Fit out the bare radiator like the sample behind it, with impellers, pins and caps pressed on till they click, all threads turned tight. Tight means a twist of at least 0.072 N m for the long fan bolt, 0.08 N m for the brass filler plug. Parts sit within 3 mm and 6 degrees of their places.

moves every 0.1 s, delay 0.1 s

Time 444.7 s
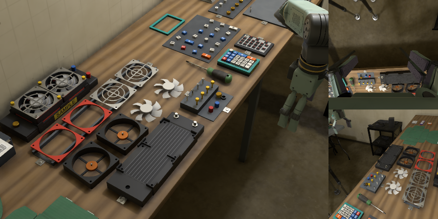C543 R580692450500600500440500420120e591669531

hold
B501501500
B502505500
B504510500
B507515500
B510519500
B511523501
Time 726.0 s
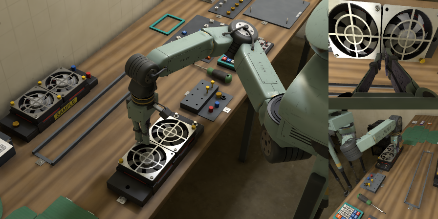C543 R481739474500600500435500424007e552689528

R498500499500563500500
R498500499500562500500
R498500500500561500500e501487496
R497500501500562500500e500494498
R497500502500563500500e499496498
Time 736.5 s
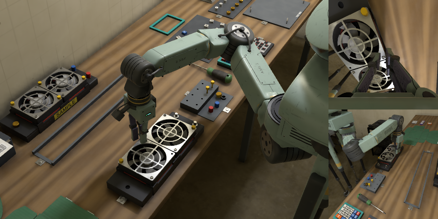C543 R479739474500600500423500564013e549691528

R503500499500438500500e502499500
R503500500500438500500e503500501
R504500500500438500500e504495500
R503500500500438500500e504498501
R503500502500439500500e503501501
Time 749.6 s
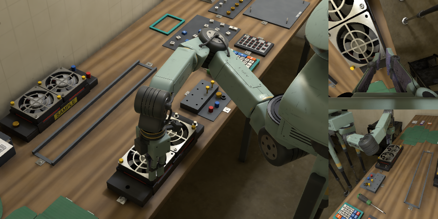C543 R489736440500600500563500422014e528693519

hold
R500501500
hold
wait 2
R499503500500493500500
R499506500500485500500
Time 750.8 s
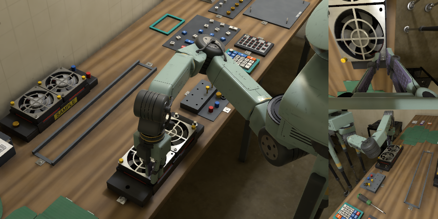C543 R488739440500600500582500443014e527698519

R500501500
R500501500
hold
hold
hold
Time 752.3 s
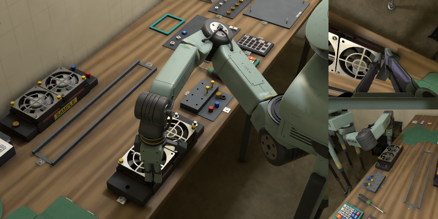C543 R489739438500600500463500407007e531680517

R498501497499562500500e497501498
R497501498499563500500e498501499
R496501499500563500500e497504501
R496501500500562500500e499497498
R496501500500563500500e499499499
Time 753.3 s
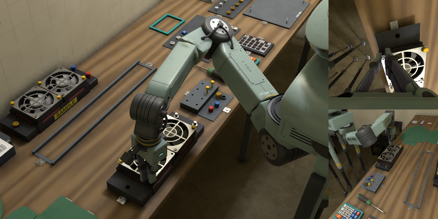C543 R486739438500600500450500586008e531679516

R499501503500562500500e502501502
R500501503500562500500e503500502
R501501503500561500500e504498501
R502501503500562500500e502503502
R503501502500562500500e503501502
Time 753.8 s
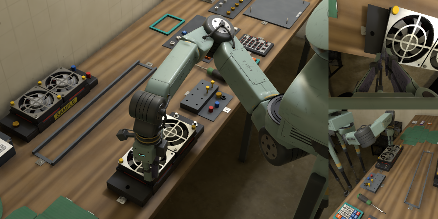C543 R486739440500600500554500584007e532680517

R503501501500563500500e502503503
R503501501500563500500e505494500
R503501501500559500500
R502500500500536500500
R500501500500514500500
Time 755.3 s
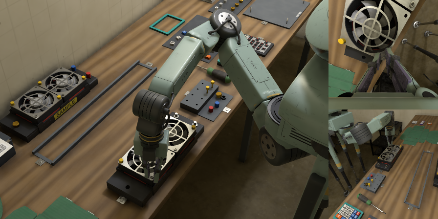C543 R487739440500600500599500487014e535675517

R500493501500499500506
R503489508500500500500
R507489517500502500500
R514493530500504500500e531506517
R519498541500505500500e543511522
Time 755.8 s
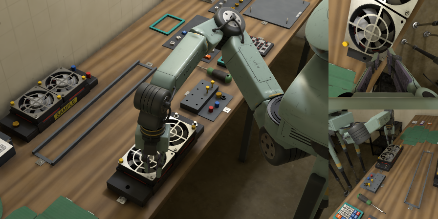C543 R489735445500600500599500485020e543675520

R522500548500506500500e552513522
R523500550500507499500e555514518
R523500550500507499500e556515514
R523500550501506499500e555514510
R523500549501506500500e553515506
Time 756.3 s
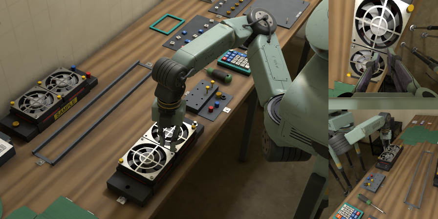C543 R501735470500600499596500474020e572683529

R523500549501506500500
R523500551501507500500
R522500549500507499500e548502492
R522500548500506499500e546496488
R523500549501506499500e541500488
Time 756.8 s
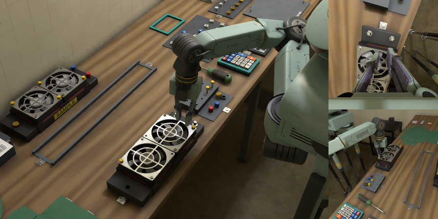C543 R513735496500600499593500463020e599687527

R523500550501506500500
R522500549501506500500
R522500549501507500500e527498487
R523500550501507499500e524489485
R522500549501506499500e519493488
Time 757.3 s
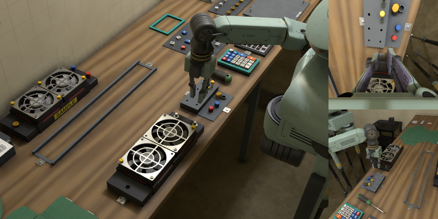C543 R525735522500600500588500452020e616688521

R520501544501505500500
R514507531501504500500
R508512517500503500500
R502511507
R500506502
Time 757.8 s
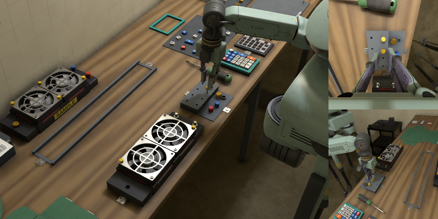C543 R533738539500600499584500445020e620690519

hold
hold
hold
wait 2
R500505499
R501509499
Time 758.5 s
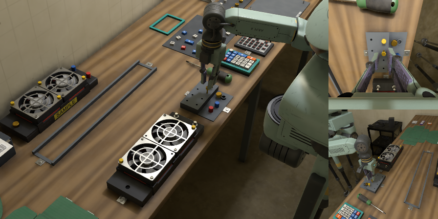C543 R533739539500600500584500446020e620690519

R501510499
R500508499
R500505500
hold
hold
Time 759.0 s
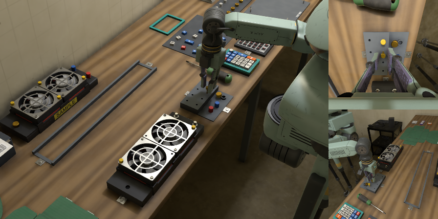C543 R533743539500600500584500446020e621692519

R500500500500500500480
hold
hold
hold
hold
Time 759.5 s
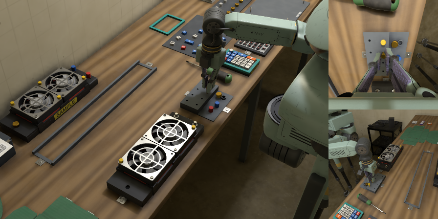C543 R533743539500600500584500446010e621692519

hold
hold
hold
hold
hold
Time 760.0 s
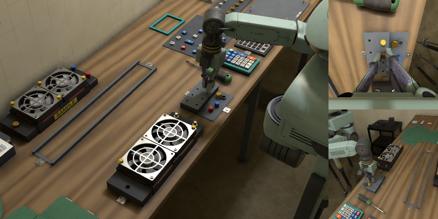C543 R533743539500600500584500446009e621692519

R500489500
R499476500
R499466499
R496465495
R487469485500498500500
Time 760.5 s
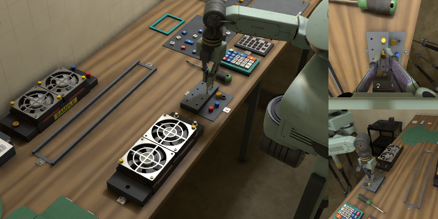C543 R533732538500600500584500445009e619686518

R477477473500496500500
R470488465500495500500
R467496461500495500500e472490510
R466500461500495500500e469493511
R466501461499495500500
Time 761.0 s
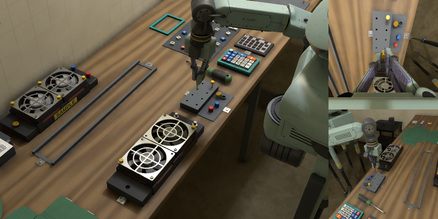C543 R520724523500600501588500452009e607679522

R466501460499495500500
R467500460500495501500
R467500461500495501500
R466500460499495501500e454501509
R466500461499495500500e450510511
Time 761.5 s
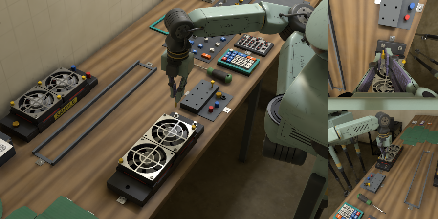C543 R502724502500600501592500460009e585674526

R467501462500495500500e451504505
R468501464500496500500e455495497
R470500466500496501500e460493494
R476500472500497501500
R484500480500498501500
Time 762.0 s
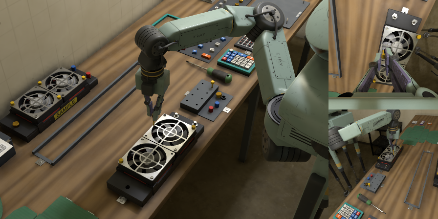C543 R485725483501600501595500468009e562673525

R492501490
R497502498499499500500
hold
R500501500
hold
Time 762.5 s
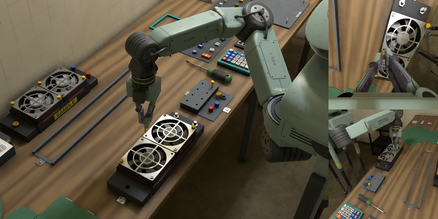C543 R482725479500600500595500469009e559673524

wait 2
R501504500
R502507499
R501507499
R500505499
R500504499
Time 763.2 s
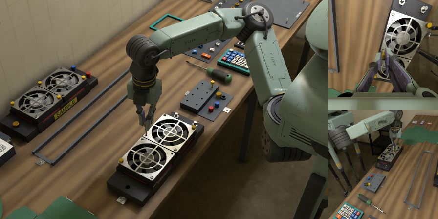C543 R482728479500600500595500469009e559674525

R500504500
R500504500
R500505500
hold
R500504500500500500500
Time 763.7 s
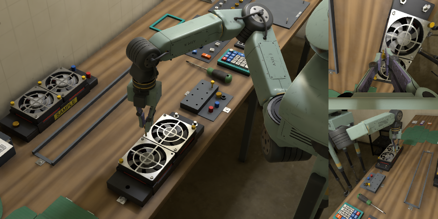C543 R482729478500600500595500469009e559674525

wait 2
R500500500
R500496500
R500492500
R500490500
R500493500
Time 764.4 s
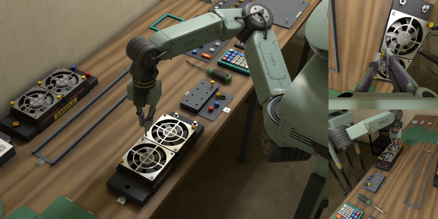C543 R482727478500600500595500469009e560673524

R500496500
hold
hold
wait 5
R500503501
R500507501
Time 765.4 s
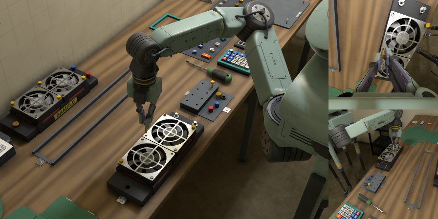C543 R482725478500600500595500469009e560672524

R500507501
R500506500
R500504500
R500504500
R500504500
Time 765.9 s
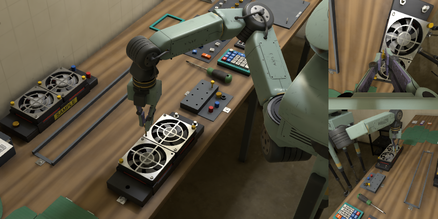C543 R482728479500600500595500469009e560673525

R500505500
hold
hold
hold
R500505500
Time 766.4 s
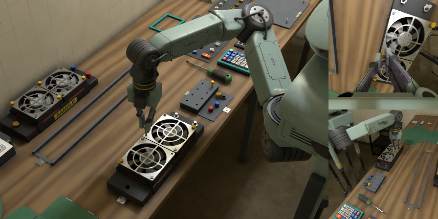C543 R482730479500600500595500469009e560674525

R500510500
R500512500e499507503
R500512500e499507503
R500514500e499508503
R500513500
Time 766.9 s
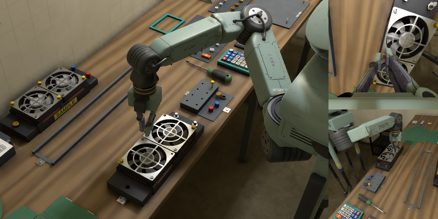C543 R482734479500600500595500469009e559676526

R500516500
R500517500
R501515500
R501514500
R501514500
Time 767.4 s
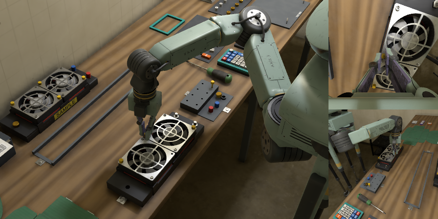C543 R482738479499600500595501469009e559678526

R501515500
R501510500
R501504500
R501501500
R501499500
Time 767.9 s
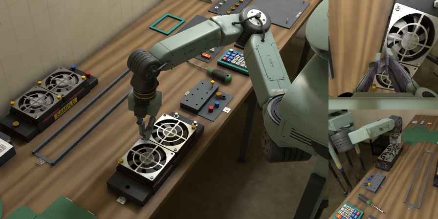C543 R482738479500600500595500469009e559678526

R501498500
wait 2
R501499500500500500510
R501500500500500500509
hold
R501499500500500499500
R501496500
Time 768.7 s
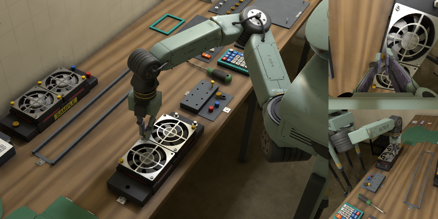C543 R482738479499600500595501469009e559678526

R502492501500500499510
R506491508500501500500
R513493516500502500500
R523496528500503500500
R530499536500504500500e544509507
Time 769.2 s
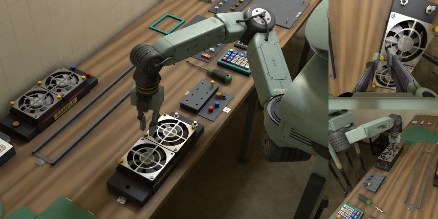C543 R486735483500600500595500468020e567677527

R534500542500505500500e550511505
R534501542500505500500e549510501
R535500543500505499500e548510498
R536500543500505499500e546511496
R535500542500504499500
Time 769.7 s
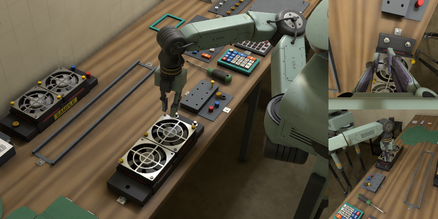C543 R504734505500600500591500459020e594683528

R534500542501504500500
R535500544501505500500
R535500543500505499500
R534500542500505499500
R535500543501505499500e527509489
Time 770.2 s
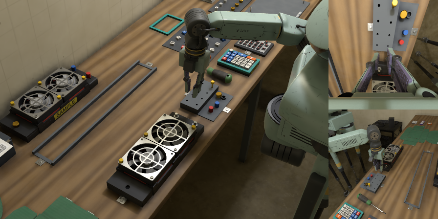C543 R522735528500600499588500452020e613688522

R534500540501504500500
R531502537501504500500e520500488
R522507527e514490489
R513512516500502499500e508492493
R505511507
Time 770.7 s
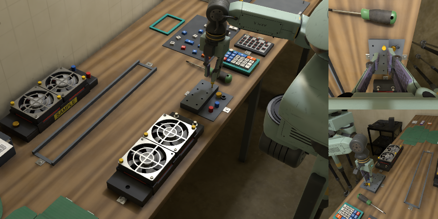C543 R538736546500600500584500446020e623688517

R501506502
R499502500501500500500
hold
hold
hold
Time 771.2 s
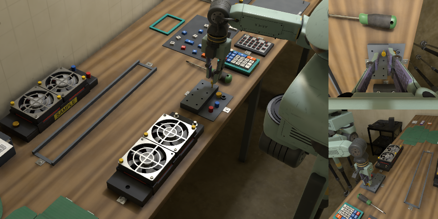C543 R538739547500600500584500446020e623688517

hold
R500504499
R501508499
R501509499
R500508499
hold
R500503500
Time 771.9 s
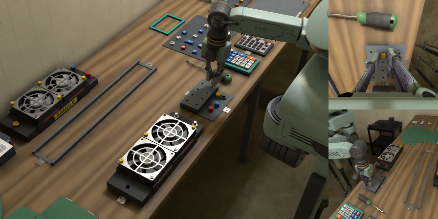C543 R538742546500600500584500446020e623690517

hold
R500501500500500500480
hold
hold
hold
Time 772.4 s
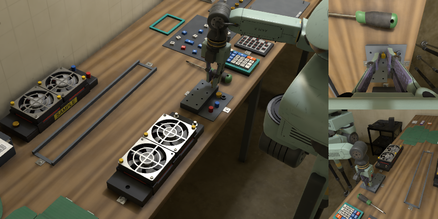C543 R538743546500600500584500446011e623690517

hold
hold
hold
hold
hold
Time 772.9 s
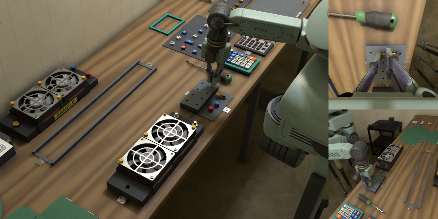C543 R538743546500600500584500446009e623690517

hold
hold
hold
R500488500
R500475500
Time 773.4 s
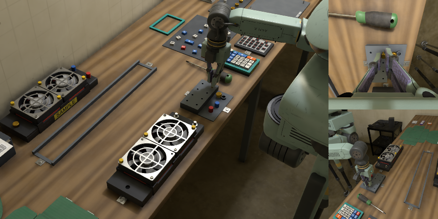C543 R538741546500600500584500446009e623689517

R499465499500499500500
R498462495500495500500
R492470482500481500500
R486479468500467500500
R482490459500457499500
